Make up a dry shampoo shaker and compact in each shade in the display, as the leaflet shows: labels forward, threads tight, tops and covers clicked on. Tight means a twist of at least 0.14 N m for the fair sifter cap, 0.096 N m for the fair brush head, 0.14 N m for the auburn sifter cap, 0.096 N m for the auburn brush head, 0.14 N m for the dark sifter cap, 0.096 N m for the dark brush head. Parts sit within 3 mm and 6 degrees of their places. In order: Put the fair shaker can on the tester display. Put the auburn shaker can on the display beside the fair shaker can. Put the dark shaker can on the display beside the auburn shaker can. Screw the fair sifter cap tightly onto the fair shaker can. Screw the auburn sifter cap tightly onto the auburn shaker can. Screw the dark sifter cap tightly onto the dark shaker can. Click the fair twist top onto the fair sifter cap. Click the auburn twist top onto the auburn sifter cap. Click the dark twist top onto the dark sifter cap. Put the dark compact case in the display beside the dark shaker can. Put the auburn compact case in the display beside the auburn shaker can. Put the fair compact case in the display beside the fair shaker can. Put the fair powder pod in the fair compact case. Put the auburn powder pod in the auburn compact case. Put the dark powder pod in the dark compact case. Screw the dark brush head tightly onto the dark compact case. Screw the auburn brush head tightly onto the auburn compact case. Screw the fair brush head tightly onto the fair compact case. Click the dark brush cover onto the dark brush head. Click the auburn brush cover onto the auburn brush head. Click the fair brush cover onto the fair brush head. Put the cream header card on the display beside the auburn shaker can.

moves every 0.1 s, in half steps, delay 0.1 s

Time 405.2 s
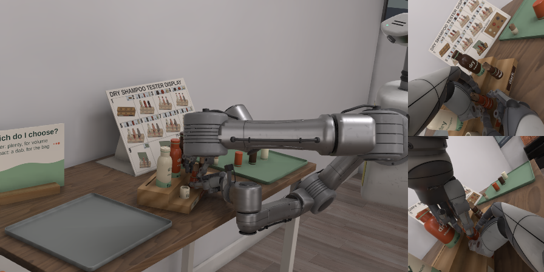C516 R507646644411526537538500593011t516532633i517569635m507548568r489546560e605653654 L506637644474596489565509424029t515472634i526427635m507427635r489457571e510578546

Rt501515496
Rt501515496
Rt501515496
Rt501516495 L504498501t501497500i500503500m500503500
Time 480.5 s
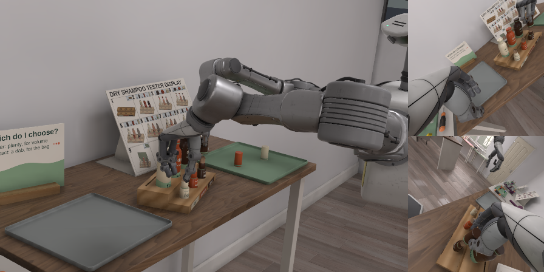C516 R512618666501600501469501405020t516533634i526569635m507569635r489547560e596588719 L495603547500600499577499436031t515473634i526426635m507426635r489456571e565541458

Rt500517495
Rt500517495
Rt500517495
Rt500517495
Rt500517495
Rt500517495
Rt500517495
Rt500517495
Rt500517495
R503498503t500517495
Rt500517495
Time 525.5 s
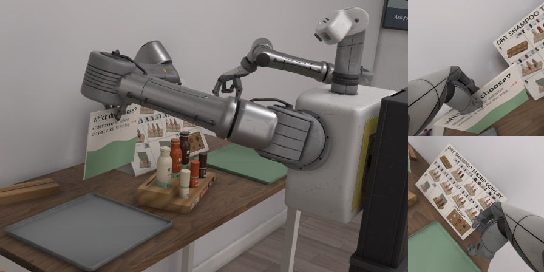C516 R533604744500600499406500534038t514523634i525577635m507578635r489543571e641570712 L446595641486599503585514449000t517458634i525443635m506444634r489453561e456548536

L587494523497486503500t499484494e520482574
R501498496 L587492525498484502500t499484494
L587492525500484502500t499484494m500506498
L587494523498486502500t499484494
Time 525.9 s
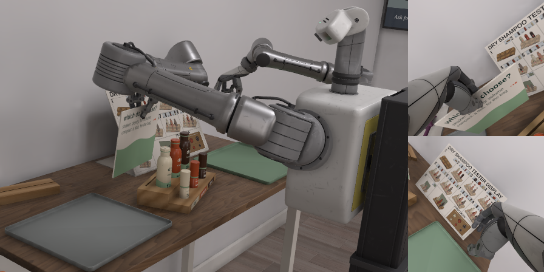C516 R533604744500600499406500534038t514523634i525577635m507578635r489543571e641570712 L464594647483599501590516458000t517458634i525443635m506444634r489453561e459545550

L583494523498486502500t499485494e540472577
L566494517498490502500t499485494m499506497e542456561
L545494510500492502500t499484494i499509497e538452541
L526494504t499484494e527462525
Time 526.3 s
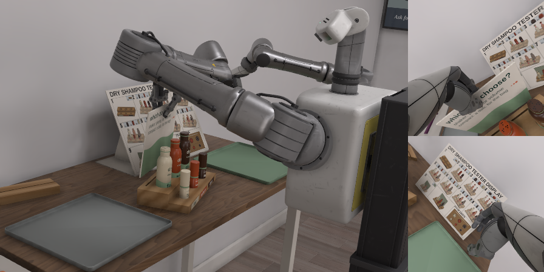C516 R533604744500600499406500534038t514523634i525577635m507578635r489543571e641570712 L479594651481598499592517466000t517459634i525443635m507444635r489453561e467539565

L514496501500498500500t499484494e517476514
L506496499t499484494e510488508
L504498499t499484494
Lt499484494
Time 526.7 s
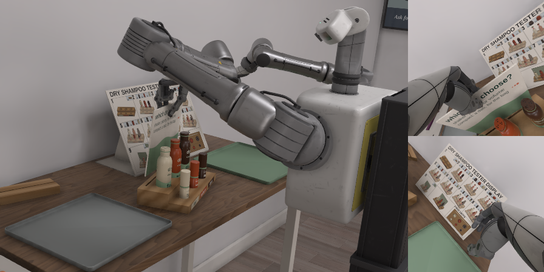C516 R533604744500600499406500534038t514523634i525577635m507578635r489543571e640570712 L482593652481598498593517468000t517459634i526444636m506443635r489453561e471533568

Lt499484494
Lt498484494
Lt498484494
Lt498484494
L501504496499496504500t498484494
L501512496498494508500t498484494
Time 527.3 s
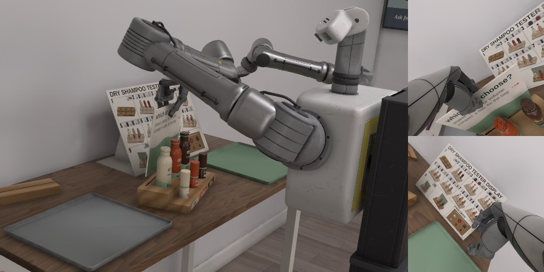C516 R533604744500600499406500534038t514523634i525577635m507578635r489543571e641570712 L482593652481598498593517468000t517459634i526444636m506443635r489453561e471533568

L502514498498494508500t498484494e512500521
L502514498497494503500t498484494e515492518
L503510497t498484494e512488511
L506508493t498484494e510488508
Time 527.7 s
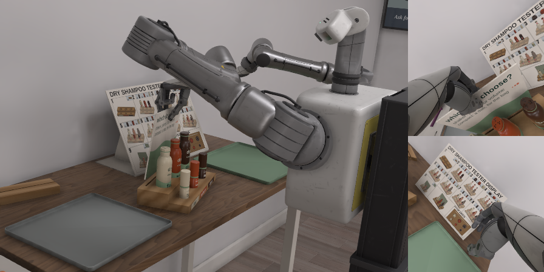C516 R533604744500600499406500534038t514523634i525577635m507578635r489543571e641570712 L482597652478597496594520472000t517459634i526444636m506443635r489453561e473532571

L508502493t498484494e507492506
L510500494t498484494
L511498494t498484494
L511498494t498484494
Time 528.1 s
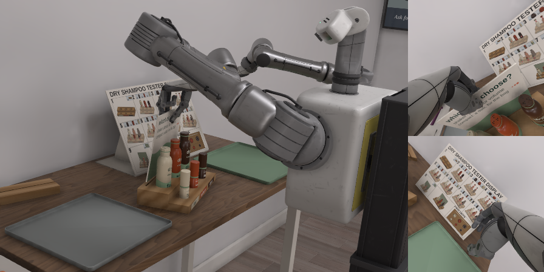C516 R533604744500600499406500534038t514523634i525577635m507578635r489543571e641570712 L484598652477597496594520472000t517459634i526444636m506443635r489453561e474530572

L511498494t498484494
L510500494t498484494
Lt498484494
L498500498498500498500t498484494
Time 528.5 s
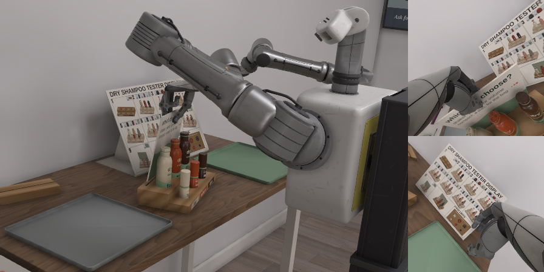C516 R533604744500600499406500534038t514523634i525577635m507578635r489543571e641570712 L486598651477597496594520472000t517459634i526444636m506444635r489453561e475530572

L487502503497500493500t498484494
L478502505498500491500t498484494
L476502505498500491500t498484494
L483500504499500494500t498484494
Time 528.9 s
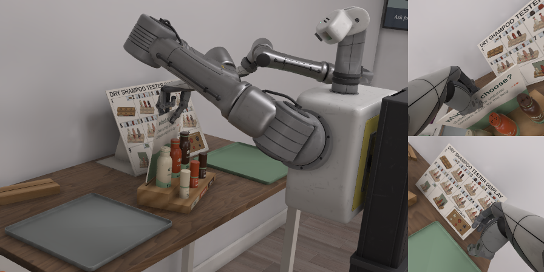C516 R533604744500600499406500534038t514523634i525577635m507578635r489543571e640570712 L483598652482598494595516471000t517459634i526444636m506443635r489453561e474531572

L489500502501500494500t498484494
L494498501t498484494
Lt498484494
L498498498500500500500t497484494
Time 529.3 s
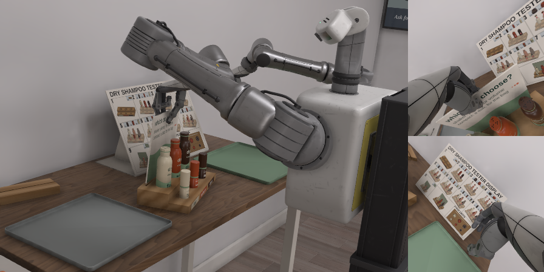C516 R533604744500600499406500534038t514523634i525577635m507578635r489543571e641570712 L481599653485599494595512471000t517459634i526444636m506443635r489453561e472533570

Lt497484494
Lt497484494
Lt497484494
Lt497484494
Lt497484494
L500502502t497484494
L497506505498500498500t497484494
L495510503501500496500t497484494
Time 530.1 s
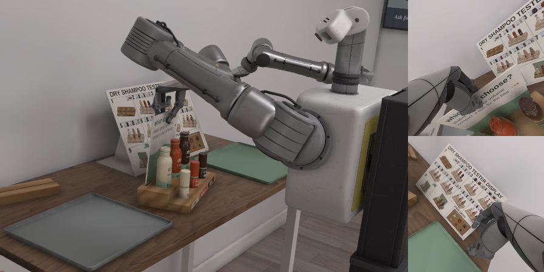C516 R533604744500600499406500534038t514523634i525577635m507578635r489543571e641570712 L480599654485599494595512471000t517459634i526444636m506443635r489453561e472533571

L497512497503500497500t497484494i497509496
L496514489505500497500t497484494
L497512485507500497500t497484494
L495510485508500500500t497484494
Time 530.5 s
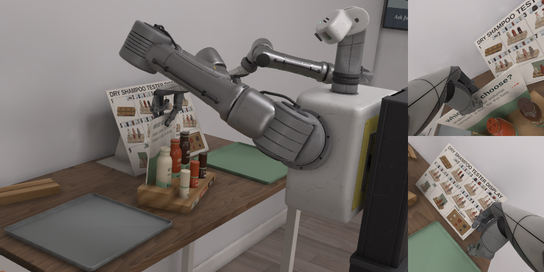C516 R533604744500600499406500534038t514523634i525577635m507578635r489543571e641570712 L479602654488599495595510472000t517459634i526444635m506443635r489453561e471535570

L497508485506500499500t497484494
L498506489t497484494
L500502492502500498500t497484494
L499500494t497484494
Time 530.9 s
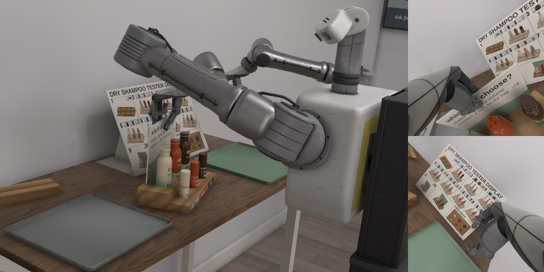C516 R533604744500600499406500534038t514523634i525577635m507578635r489543571e641570712 L479604652488599499595511472000t517459634i526444635m506443635r489453561e469537567

Lt497484494e502498500
L501500496t497484494
Lt496484494
Lt496484494
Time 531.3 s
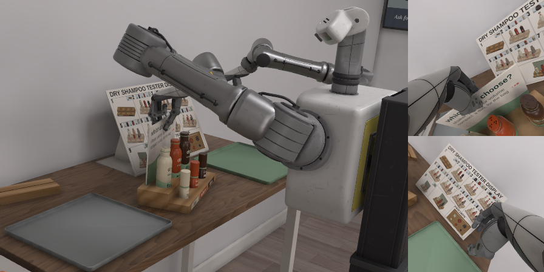C516 R533604744500600499406500534038t514523634i525577635m507578635r489543571e641570712 L479605652489599499595511472000t517459634i526444635m506443635r489453561e469536566

Lt496484494
Lt497488496i498506498m500505498
Lt499496499i499502499m500502499
Lt500501500i500499500m500499500
hold
Lt500501500i500499500m500499500
Li500499500m500499500
Lt500503500i500497500m500497500
Lt499507500i500492500m500492500r500501503
L500496498t499509500i500489500m500490500r500502506
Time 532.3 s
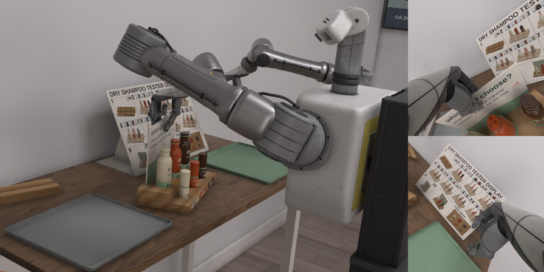C516 R533604744500600499406500534038t514523634i525577635m507578635r489543571e640570712 L479605652489599499595511472004t517461634i526441635m506441635r489453561e469536567

L500482498t499506500m500492500r500503507
L501464496t500502500r500502507
L501442496
L501424496r500500503
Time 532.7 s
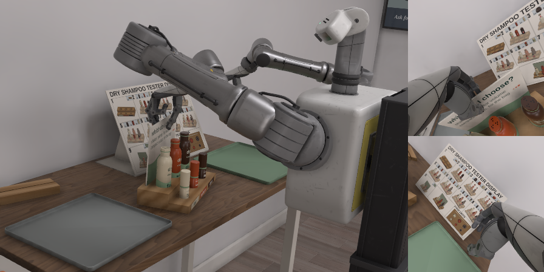C516 R533604744500600499406500534038t514523634i525577635m507578635r489543571e641570712 L479602652489599499595511472022t515469634i526430635m506431635r489457568e469535566

L501414496e515454489
L501416496e517456489
L500436498e514468493
L500456498
